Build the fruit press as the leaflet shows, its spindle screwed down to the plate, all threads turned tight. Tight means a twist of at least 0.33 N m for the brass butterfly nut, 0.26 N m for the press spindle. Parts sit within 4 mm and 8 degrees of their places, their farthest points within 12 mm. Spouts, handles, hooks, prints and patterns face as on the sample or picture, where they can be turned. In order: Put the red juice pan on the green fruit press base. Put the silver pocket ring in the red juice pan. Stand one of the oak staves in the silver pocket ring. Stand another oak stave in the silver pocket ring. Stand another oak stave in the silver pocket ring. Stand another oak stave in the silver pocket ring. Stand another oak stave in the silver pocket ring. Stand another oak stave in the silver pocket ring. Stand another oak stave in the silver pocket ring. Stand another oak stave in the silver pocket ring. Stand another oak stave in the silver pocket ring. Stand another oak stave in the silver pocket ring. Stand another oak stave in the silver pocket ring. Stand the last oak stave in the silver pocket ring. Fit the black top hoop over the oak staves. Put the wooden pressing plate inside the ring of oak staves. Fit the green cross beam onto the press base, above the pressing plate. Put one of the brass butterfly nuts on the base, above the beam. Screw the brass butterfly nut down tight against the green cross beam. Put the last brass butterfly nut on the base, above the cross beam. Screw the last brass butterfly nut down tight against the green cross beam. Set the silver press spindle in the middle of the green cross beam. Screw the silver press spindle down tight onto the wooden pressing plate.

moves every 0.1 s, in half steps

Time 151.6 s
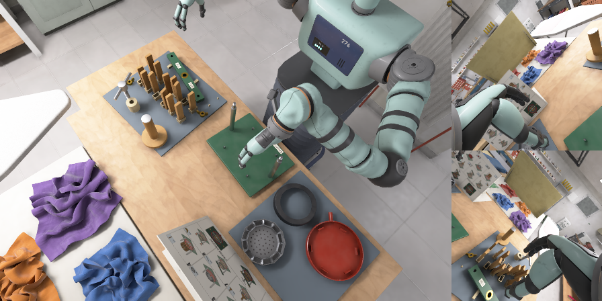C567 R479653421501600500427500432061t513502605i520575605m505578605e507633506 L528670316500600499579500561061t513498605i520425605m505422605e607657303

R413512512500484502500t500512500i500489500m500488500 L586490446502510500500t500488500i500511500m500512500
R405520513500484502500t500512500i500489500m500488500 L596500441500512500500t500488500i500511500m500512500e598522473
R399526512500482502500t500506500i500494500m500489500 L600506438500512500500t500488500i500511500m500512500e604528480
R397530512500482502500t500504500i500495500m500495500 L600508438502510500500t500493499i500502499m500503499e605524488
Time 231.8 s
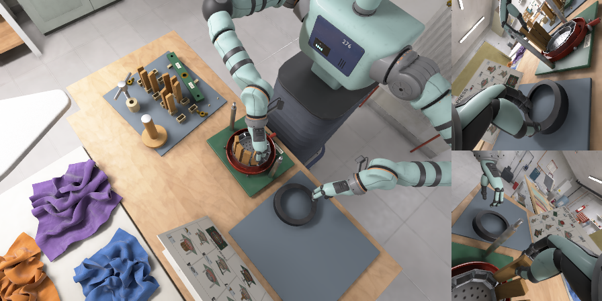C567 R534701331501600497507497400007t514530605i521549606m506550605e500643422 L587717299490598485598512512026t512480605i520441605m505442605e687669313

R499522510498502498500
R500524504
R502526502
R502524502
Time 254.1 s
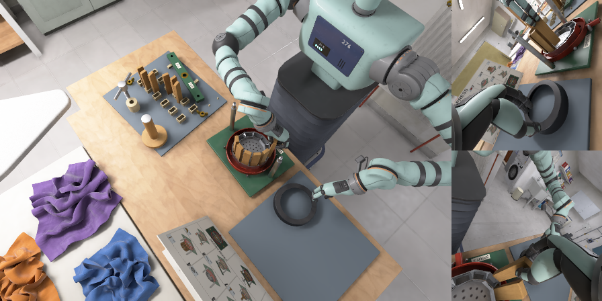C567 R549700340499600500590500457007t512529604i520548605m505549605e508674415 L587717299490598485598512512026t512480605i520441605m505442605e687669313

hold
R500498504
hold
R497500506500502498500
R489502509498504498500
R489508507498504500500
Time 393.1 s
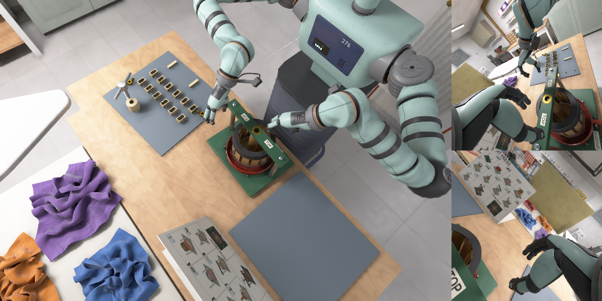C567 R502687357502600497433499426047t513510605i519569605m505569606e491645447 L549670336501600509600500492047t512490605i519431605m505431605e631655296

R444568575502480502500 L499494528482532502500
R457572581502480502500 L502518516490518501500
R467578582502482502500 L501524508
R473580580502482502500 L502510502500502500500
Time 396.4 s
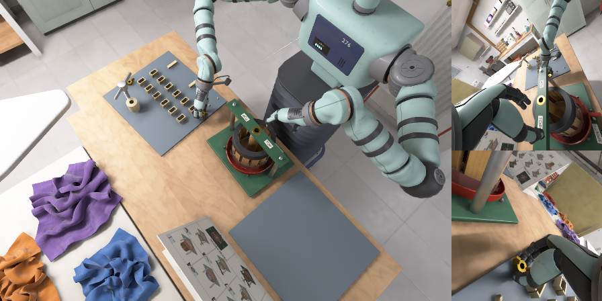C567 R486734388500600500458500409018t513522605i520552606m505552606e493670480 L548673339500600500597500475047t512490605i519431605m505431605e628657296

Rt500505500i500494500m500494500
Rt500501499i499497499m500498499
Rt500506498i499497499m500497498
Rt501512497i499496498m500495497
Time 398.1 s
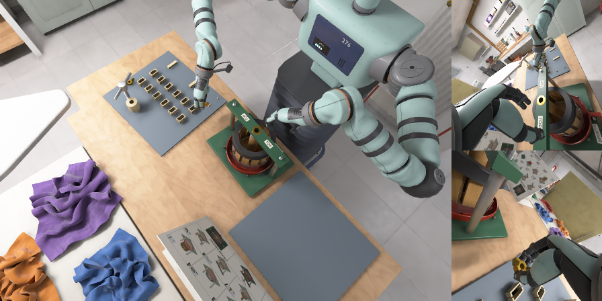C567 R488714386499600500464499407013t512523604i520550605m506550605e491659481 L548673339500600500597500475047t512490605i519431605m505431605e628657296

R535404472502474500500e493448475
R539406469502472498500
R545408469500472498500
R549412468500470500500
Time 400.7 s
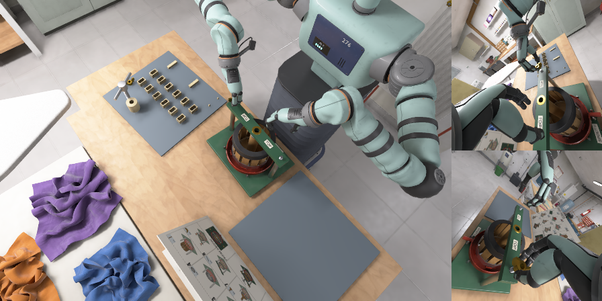C567 R515684371501600501516501401013t513524604i521550606m505549605e489646463 L548673339500600500597500475047t512490605i519431605m505431605e628657296

R502510500t503514496i498492497m500494498
R502510502
R502510502
R500510502
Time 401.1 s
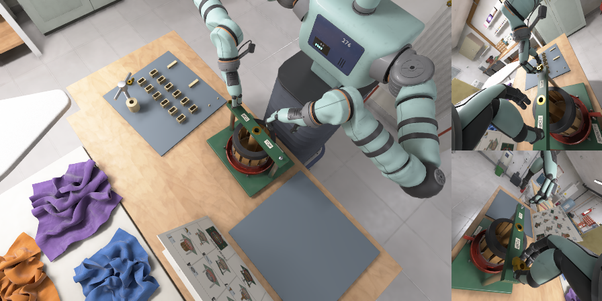C567 R515687370501600501516501401013t514524604i521550606m505549606e489647463 L548673339500600500597500475047t512490605i519431605m505431605e628657296

R500508502
R502504502
hold
hold
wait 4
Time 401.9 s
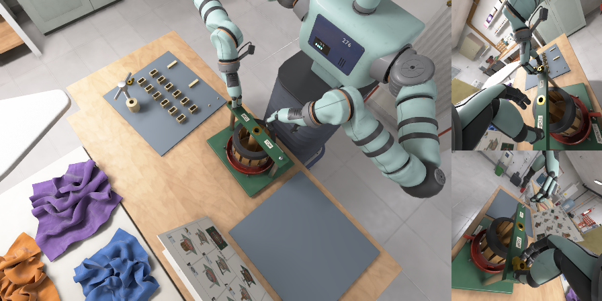C567 R515688370501600501516501401013t514524604i521550605m505549605e489648463 L548673339500600500597500475047t512490605i519431605m505431605e628657297

Rt500507498i499496499m500497499 L498500498500488500500t500504499i501497500m500496500
R500500502t500499500i500499500m500499500 L495506493500476502500
R500498502i500501500m500501500 L493514489500466502500t500503500
R502496502t500499500i500502500m500502500 L491524489500458500500
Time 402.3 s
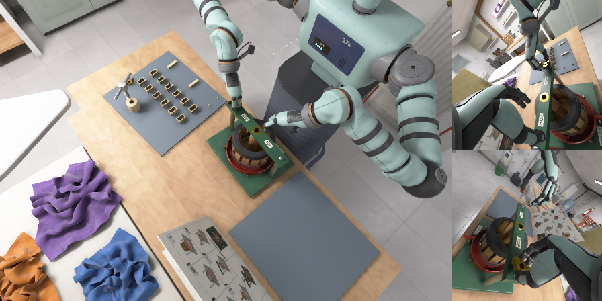C567 R515688370501600501516501401015t514522605i521551606m505549606e489648463 L547675338500600500600500492053t512494604i520428605m505428605e628657296

R502496502t500498500i500502500m500503500 L489530489498452500500i500499500e486500502
R502494502t500498500i500503500m500503500 L490532487500448500500e480502504
R502492500t500492500i500510500m500512500 L490534487500446500500
R502490498498500502500t499488500i499515500m500516500 L493532489498446502500
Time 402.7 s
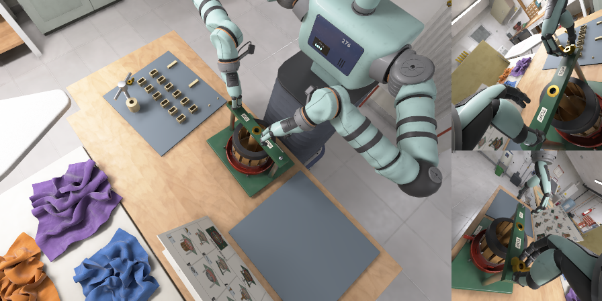C567 R515687370501600501516501401023t514519605i521555606m505554606e489648463 L544683334500600500595500530054t512494605i520428605m505427605e625656297

R502492500t499491500 L495530491500450502500
R504492500t499496500 L495528493500458500500
R504492500498500502500 L498532496500474500500
R502492500 L500532500500488500500
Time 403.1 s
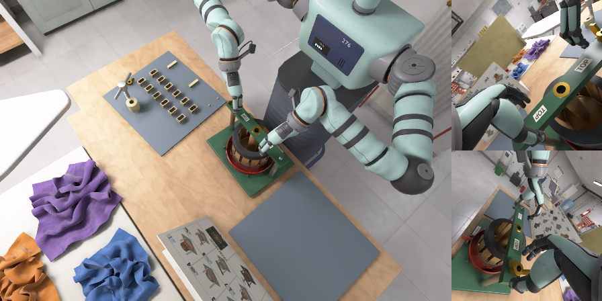C567 R515686370500600501516501401044t513511605i520567606m505567606e489647462 L543689332500600500583500556054t512494605i520427605m505427605e620655298

L502518502
hold
hold
hold
hold
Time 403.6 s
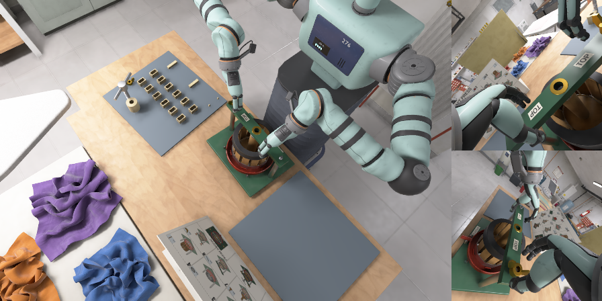C567 R515685370499600500516500401044t513511605i520568606m505568606e489647462 L543693332500600500581500559054t512494605i520427605m505427605e619657298

R522496495 Lt501495500i500506500m500505500
R541494485
R537494470500500500500 Lm500505500
R523496459 Lt500496500i500505500m500505500
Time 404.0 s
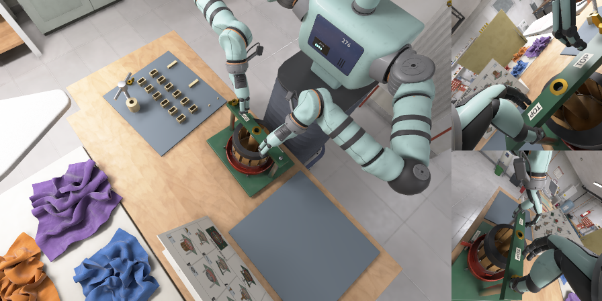C567 R521685366500600500516500401046t512509605i520568606m505568606e489646457 L543693333500600500581500559045t513490605i520433605m505432605e619657298

R499498456 Lt500496500i500505500m500505500
R477498460t501505500 Lt500496500i500505500m500505500
R461498478 Lt500496500i500505500m500505500
R452498502t498507499 Lt500496500i500504500m500505500
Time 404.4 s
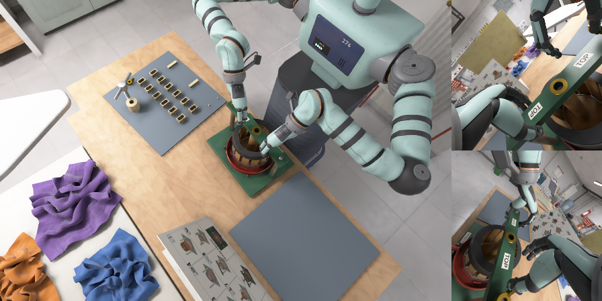C567 R517685358500600501516501401046t515509605i520568606m505568606e490647451 L543693332500600500581500559035t513486605i520438605m505438605e619657298

R459498525 Lt499500500i500504500m500505500
R473498541t496502499 Li499500500m500505500
R496498549t496499500 Lt500491498i499503499m500503499
R518498548t497496500 Lt502473493i498511497m500509496
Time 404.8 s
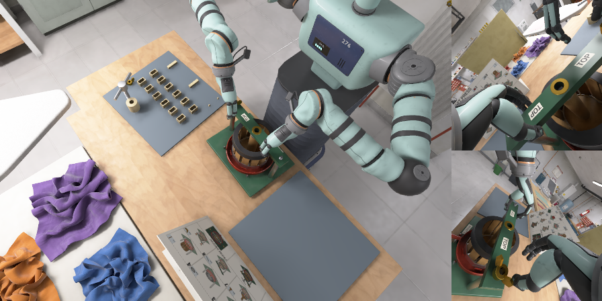C567 R511685364500600500516500401038t513517604i520568606m505568606e489648459 L543693332500600500581500559033t513487605i520440605m505441605e620657298

R538498534t499494501 Lt504459484i498518494m499516493
R550498514t501493501 Lt505458481i498520494m499518492
R547498489 Lt505458480i498521493m499520491
R537498468t504496501
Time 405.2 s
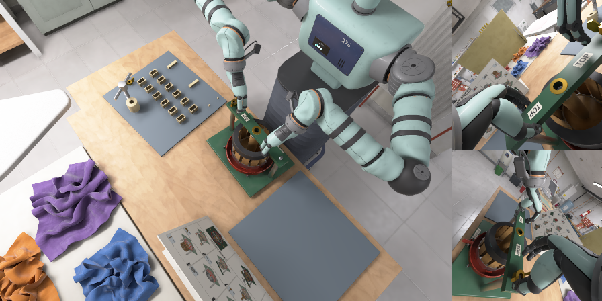C567 R520685368499600500516500401045t508510604i520568606m505568606e489646459 L543693333500600500581500559029t513483604i520441605m505441605e620657298

R519498456t506499500 Li498522492
R496498452
R476498463t505505500
R459498479t502508500
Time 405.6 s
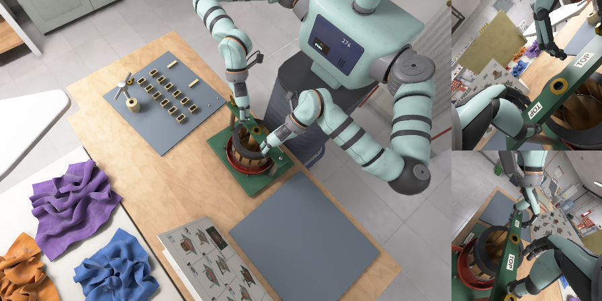C567 R520685360500600501516501401051t514504604i520568606m505568606e490647451 L543693333500600500581500559029t513483604i521441605m505441605e619657298

R454498501t499509500
R456498523t496509500
R473498541t493505500
R494498551t494501500
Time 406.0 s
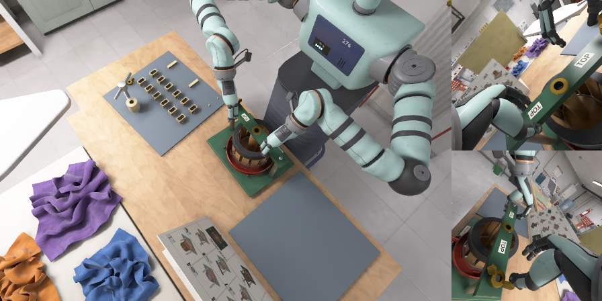C567 R511685363500600500516500401038t516517604i520568606m505568606e489648457 L543693332500600500581500559029t513483604i521442605m505441605e620657298

R519498546t495497500
R538498532t497495500
R547498509t499493501
R549498488t501493501
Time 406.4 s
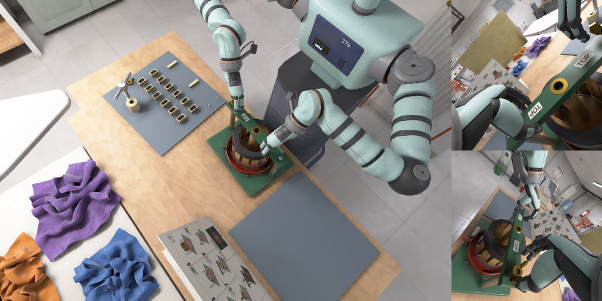C567 R516686369499600500516500401039t509516604i520568606m505568606e489647461 L543693332500600500581500559029t513483604i521441605m505441605e620657298

R537498468t504495501
R519496456t506498500
R493496455t507502500
R473498461t506505500 Lt506459480
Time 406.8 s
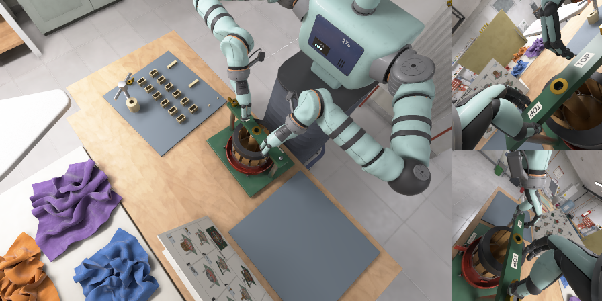C567 R521686362500600501516501401051t511504604i520568606m505568606e490647452 L543693332500600500581500559029t513483604i521441605m505441605e619657298

R460498482t503508500
R452498504t499509500
R459496527t496508500
R473498543t493505500
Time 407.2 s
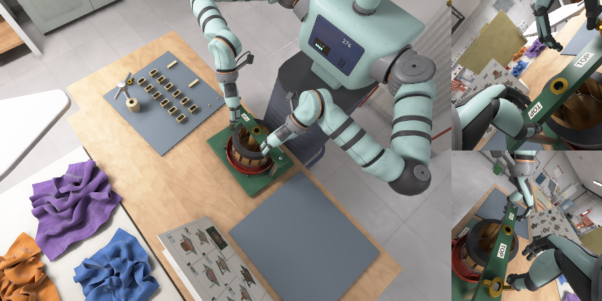C567 R512686361500600500516500401041t519514604i520568606m505568606e489648454 L543693332500600500581500559029t513483604i521441605m505441605e620657298

R498500551t493501500
R519498546t494497500
R540498530t496495500
R549498508t499493500
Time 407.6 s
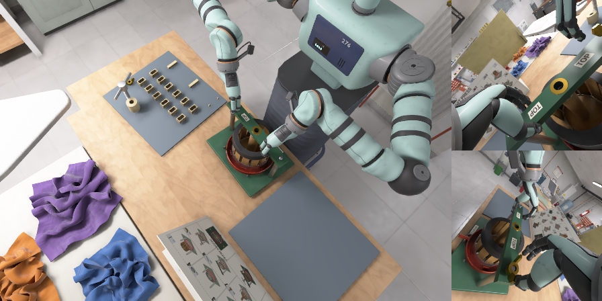C567 R515686369500600500516500401038t509517604i520568606m505568606e489647462 L543693332500600500581500559029t513483604i521441605m505441605e620657298

R545498485t502493500
R536498466t505494501
R515496456t507497501
R493496453t507502501
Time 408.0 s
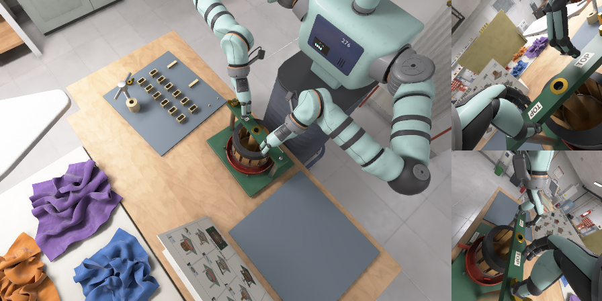C567 R521686363500600500516500401051t510504604i520568606m505568606e489647454 L543693333500600500581500559029t513483604i521441605m505441605e619657298

R472498465t506506501
R458498483t502509500 Lt506459480i496523491
R457500507t499510500
R465502524t495509500
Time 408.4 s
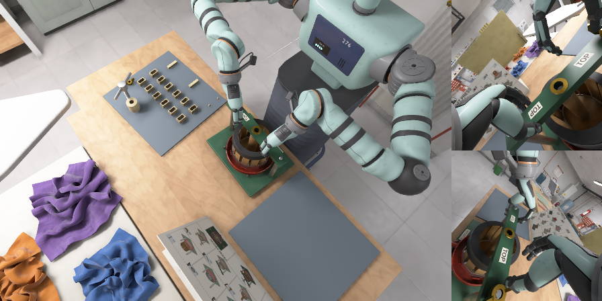C567 R514686359500600500516500401046t521509605i520568606m505568606e490649452 L543693333500600500581500559029t513483604i520441605m505441605e619657298

R478502521t493506500
R489502509
R494500503t489499500
Rt491496499
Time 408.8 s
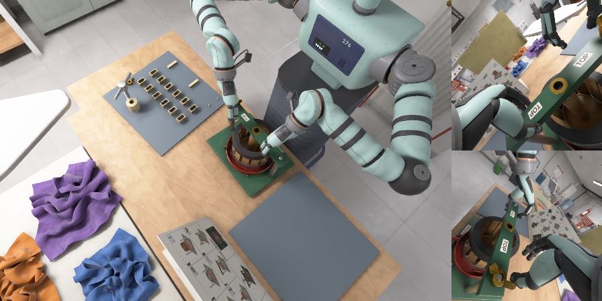C567 R512687362500600500516500401038t515517604i520568606m505568606e489649455 L543693332500600500581500559029t513483604i520441605m505441605e620657298

R500498504t493495499
R501498508t496494500
R499498512t498493500
R502498514
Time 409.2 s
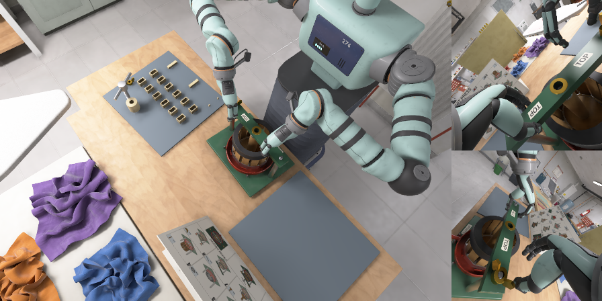C567 R511687363500600500516500401041t508514604i520568606m505568606e489649457 L543693332500600500581500558029t513483604i520441605m505441605e620657298

R502498514t501494500
R502498514t503494501
R506498513t504495501
R508496513t505496501
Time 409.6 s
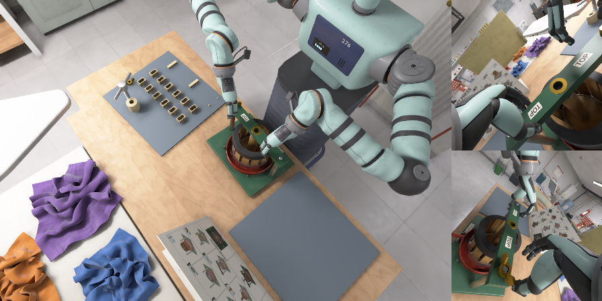C567 R511687365500600500516500401046t508509604i520568606m505568606e489649459 L543693332500600500581500559029t513483604i520441605m505441605e620657298

R508496513t506498501
R509496511t506499500
R511496509t506500500
R511498509t505501500
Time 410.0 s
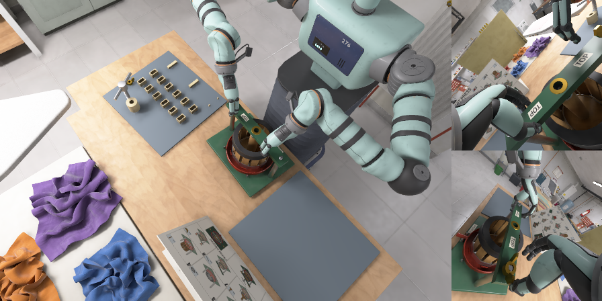C567 R513687368500600500516500401047t512508604i520568606m505568606e489648461 L543693332500600500581500559029t513483604i520441605m505441605e620657298

R511498509
R513496507t504502500
R515496504
R513498505t503502500
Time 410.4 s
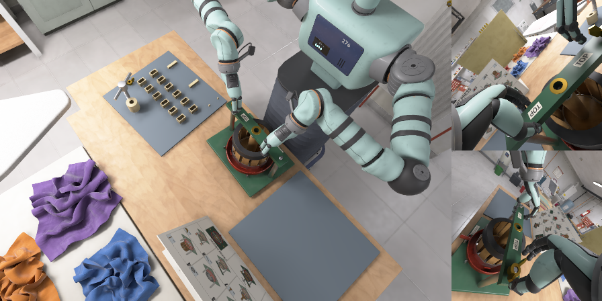C567 R515687369500600500516500401046t513509605i520568606m505568606e489648461 L543693332500600500581500559029t513483604i520441605m505441605e620657298

R512498503t503502500
R514496500t502502500
R516496500t502502500
R516498498
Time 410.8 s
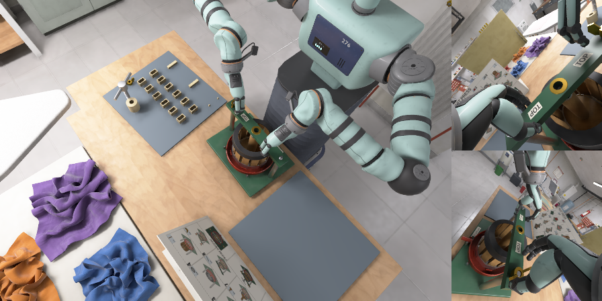C567 R517687369500600500516500401045t513510604i520568606m505568606e489648461 L543693333500600500581500559029t513483604i520441605m505441605e620657298

R514498496t502502500
R511498495t502503500
R511498495
R511496493
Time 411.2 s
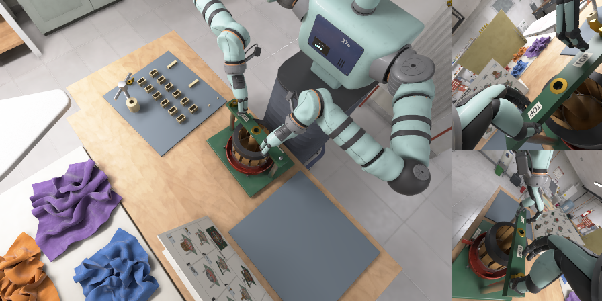C567 R519687368500600500516500401045t513510604i520568606m505568606e489648459 L543693333500600500581500559029t513483604i520441605m505441605e620657298

R511496493
R509496491
R509496489
R507498489t502504500
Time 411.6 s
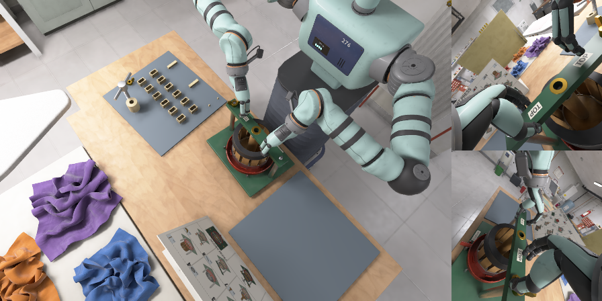C567 R521687366500600500516500401045t513510604i520568606m505568606e489648456 L543693333500600500581500559029t513483604i520441605m505441605e620657298

R505498489t502504500
R505496487t502505500
R502496486
R500498486t502509500
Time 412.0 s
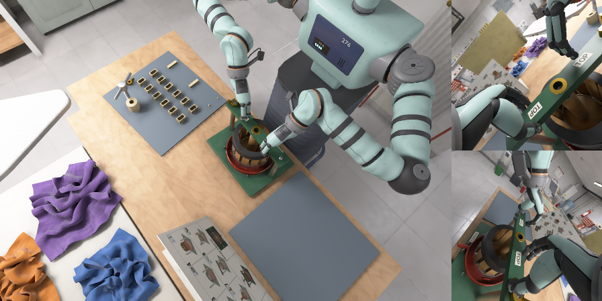C567 R521687364500600500516500401049t514506605i520568606m505568606e489648454 L543693333500600500581500559029t513483604i519441605m505441605e620657298

R504498502t501511500
Rt500513499
Rt500512499
Rt500511499
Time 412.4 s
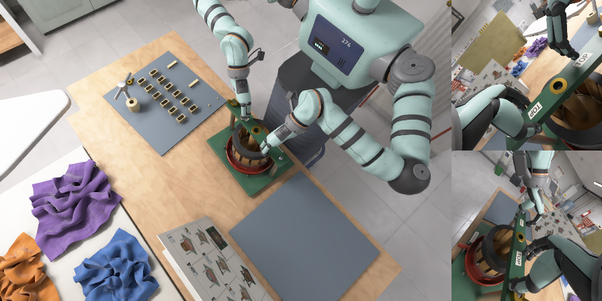C567 R521687364500600500516500401046t514508605i520568606m505568606e489648454 L543693333500600500581500559029t513483604i519441605m505441605e620657298

Rt500511499
Rt500512499
R504496498t499505500i500496500m500496500 Lt504469489i498517495m500515494
R504494502t499508499i500496499m500496499 Lt501491498i499505499m500505499
R503494506t501522496i499490498m500490497 Lt500501500i500499500m500499500
R499492508t503536489i498484496m500485494 L502494500t500501500i500499500
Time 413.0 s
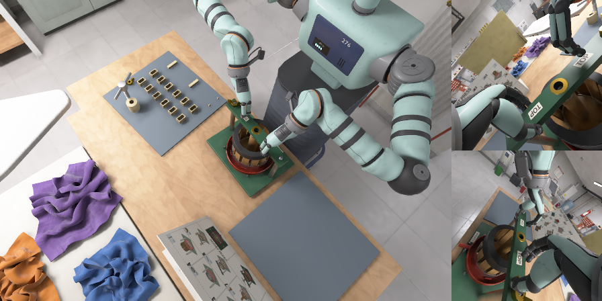C567 R522687365500600500516500401039t513511604i520563605m505563605e489648455 L543693333500600500581500559031t513485604i519441605m505441605e619657298

R499484510t504540486i498483496m500484494
R500462504t499499501i501506502m500506503 L504494500t500494500i501500500
R496444498500504500500t497490502i502512503m500512505 L504488498t501484497i500505499m500505498
R479448506500516498500t496483503 L504468498t502474493i499512497m500512496
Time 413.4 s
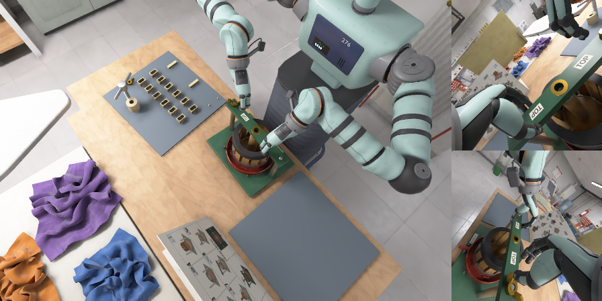C567 R520679367500600500513500401029t513519604i520561605m505561605e489644457 L543691333500600500581500559031t513484605i520440605m505440605e619656298

R457462525500530496500t499491501 L504444500t503465487i498517495m500517494
R431482546499542494500t500498500 L500428504t502471489i499513497m500512496
R412504560499552492500 L494424515t498516505i501492503m500491504
R405518563499558492500 L480440535
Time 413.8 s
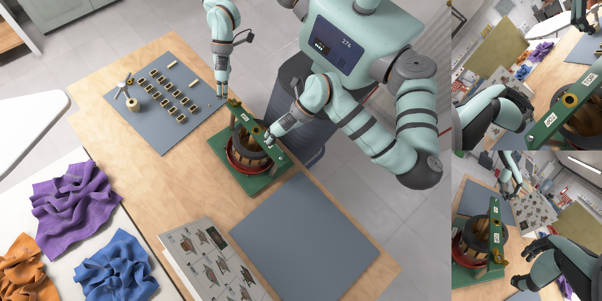C567 R504677377506600498479499402036t513515604i520563605m505564605e490640470 L542677334499600500581500559004t514464601i519447604m505448603e618646299

R404524561499558494500 L464462552500498500500i501491502m500489504
R406528561497558494500 L448480572500496500500e412474540
R406528561497558494500 L438490590e399478554
R406528561497558494500 L433494598500498500500e397478568
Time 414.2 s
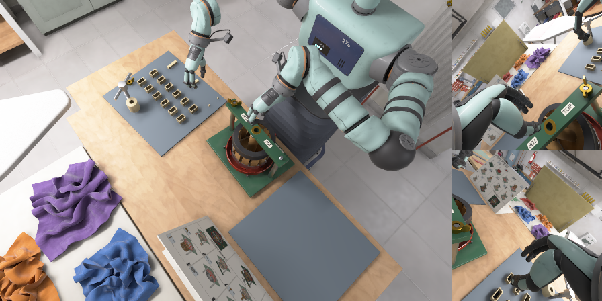C567 R483684390509599493438500421036t513515604i520563605m505564605e494640485 L529673351500600500580500560026t512480605i520441605m505441606e600638308

R408528561495558494500 L435500596500496502500e408482573
R408528561494558497500 L442506587500496502500e420498572
R410530561494560499500 L454518572500498502500
R410530559494560499500 L471536544
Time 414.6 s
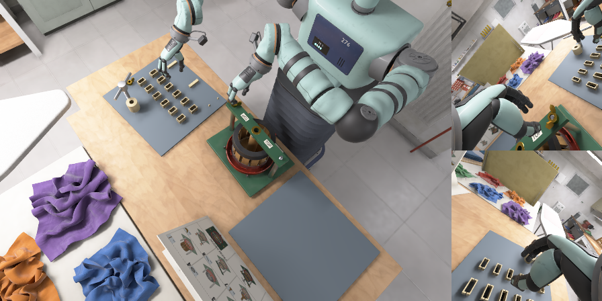C567 R461691404508598484410500456036t513515604i520563605m505564605e496641493 L517677369500600499578500562027t512480605i520441605m505441606e583636323

R410528557494558499500 L486550520
R410530555494558499500 L499552506
R408530557494558499500 L502542502
R408530557494558501500 L504522500
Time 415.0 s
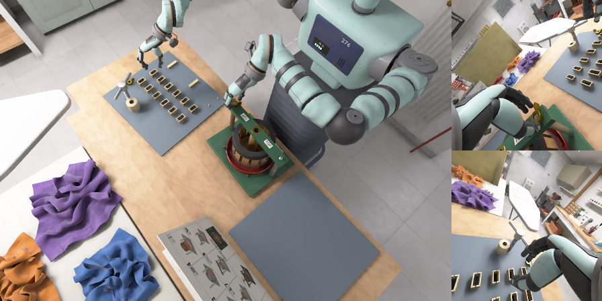C567 R443697415503597477400501493036t513515604i520563605m505564606e497644494 L516686370500600500578500562027t512480605i520441605m505441606e580643325

R406534555494560503500
R405540547493560505500
R407544535493556505500
R417550512494552505500e475542424
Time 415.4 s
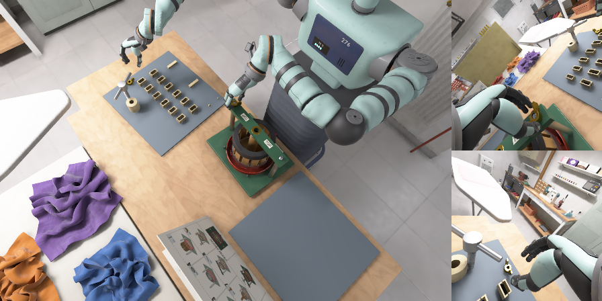C567 R418708426489596473409501542036t513515604i520563605m505564606e493651487 L516687371500600500578500562027t512480605i520441605m505441606e580644325

R433554494496544504500
R460548488498528504500
R487542491500512502500
R500522496500504502500
